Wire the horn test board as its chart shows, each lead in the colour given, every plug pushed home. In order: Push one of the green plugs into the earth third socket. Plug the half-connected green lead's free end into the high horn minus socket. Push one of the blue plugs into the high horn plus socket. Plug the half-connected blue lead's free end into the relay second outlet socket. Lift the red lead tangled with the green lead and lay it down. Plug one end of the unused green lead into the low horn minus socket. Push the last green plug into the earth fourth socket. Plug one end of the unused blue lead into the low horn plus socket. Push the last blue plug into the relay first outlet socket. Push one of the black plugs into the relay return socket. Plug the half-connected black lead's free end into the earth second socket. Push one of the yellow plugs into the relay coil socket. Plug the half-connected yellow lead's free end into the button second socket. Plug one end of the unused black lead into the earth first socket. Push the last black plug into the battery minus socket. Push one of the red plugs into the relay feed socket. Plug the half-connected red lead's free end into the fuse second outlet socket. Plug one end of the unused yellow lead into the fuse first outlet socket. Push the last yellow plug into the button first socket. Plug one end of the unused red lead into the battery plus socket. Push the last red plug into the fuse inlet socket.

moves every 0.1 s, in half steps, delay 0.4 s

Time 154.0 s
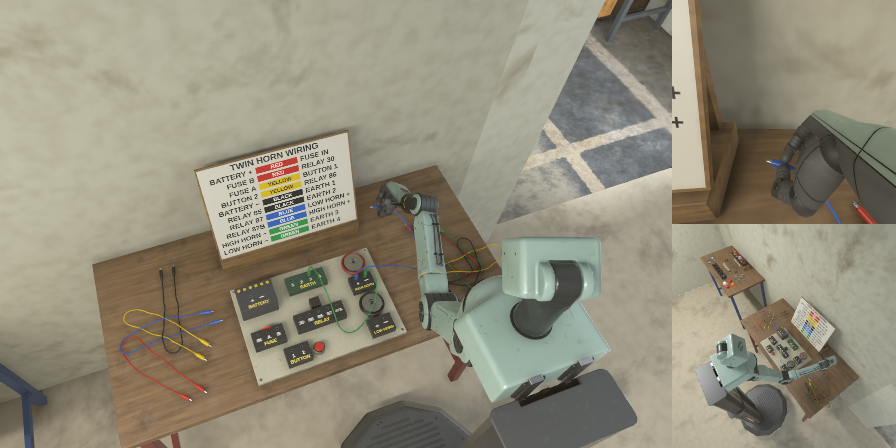C556 R551882522457590503506499600000t523542629i525565631m508553579r486550570e582840403

R462444427501488475500t501509496i501491495
R458464418501490477500t501510495i501490494
R456478410501490477500
R457490405501490477500
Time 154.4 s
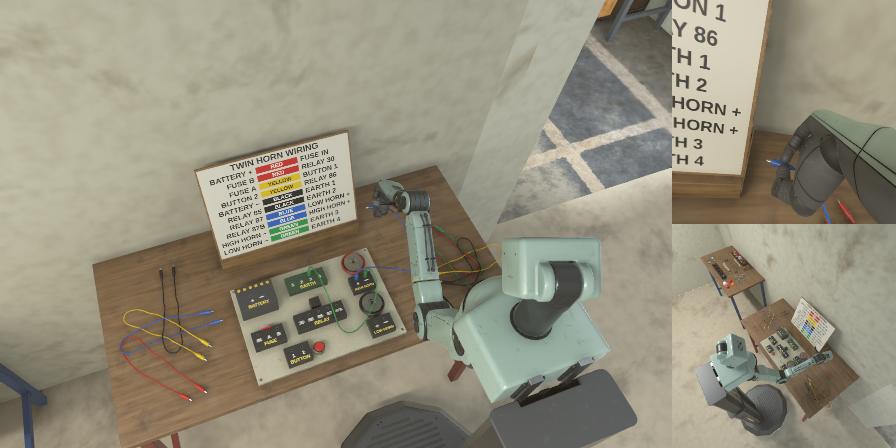C556 R546866510472596503499497600000t523542629i526565631m508554577r486552568e577843397

R457494403501490477500
R454496402501490477500
R454498402503490476500
R456498401503490476500
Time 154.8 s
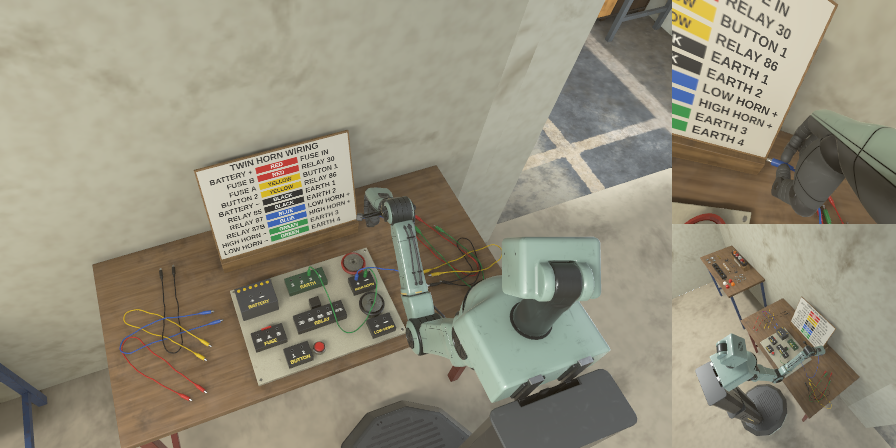C556 R538859492489599504491495599000t523543628i525565631m509554576r486552568e573847387

R456496401503490476500
R454498402504490478500
R453502405505490475500
R451508410506490472500
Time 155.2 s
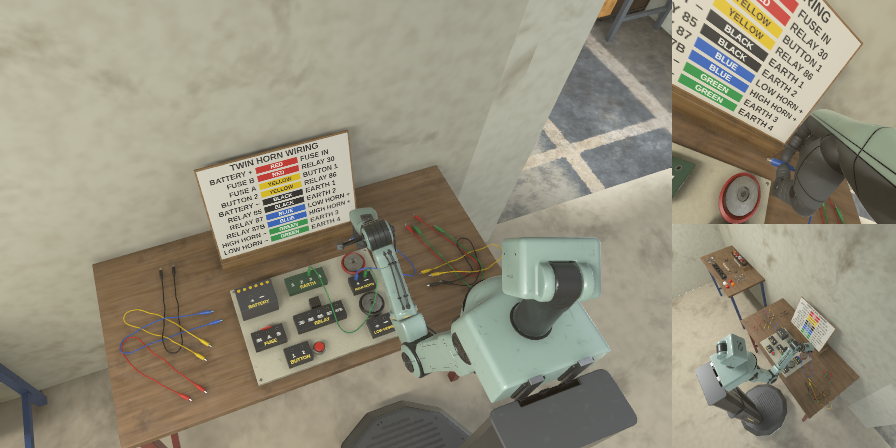C556 R529858471507600507483494598000t523543628i525565631m509554576r486552568e571851374

R448516417508492471500
R446526422507492469500
R446532427508492469500
R449536436509494470500
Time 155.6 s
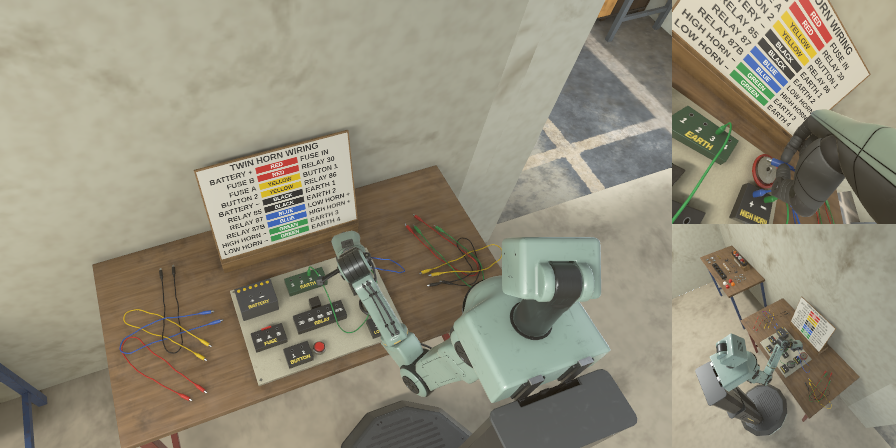C556 R520858450524596514475492597000t523543628i525565631m509554576r486552568e570852364

R456540446508496476500
R471542461504496482500
R485544481502498490500
R500540496
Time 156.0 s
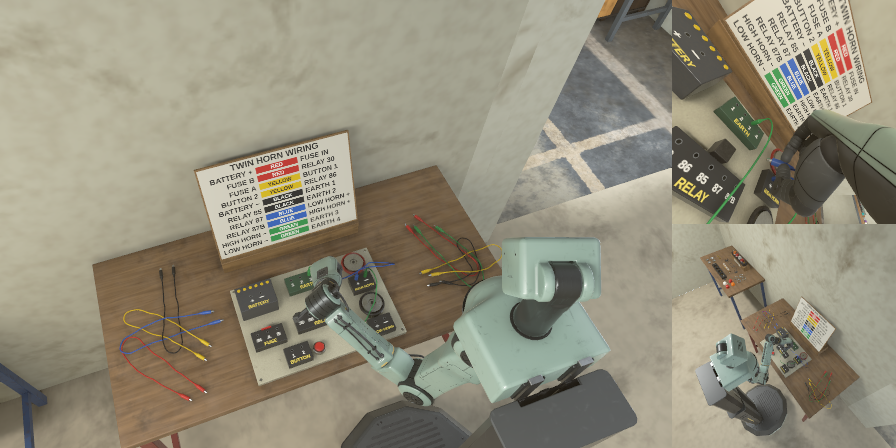C556 R510863434544587523468491594000t523543628i525565631m509554576r486552568e566852360

R511532503
R519520506t501508496i502492495m500500499
R527508509t501505498i501494497r500500499
R531502511t501504498i501495497
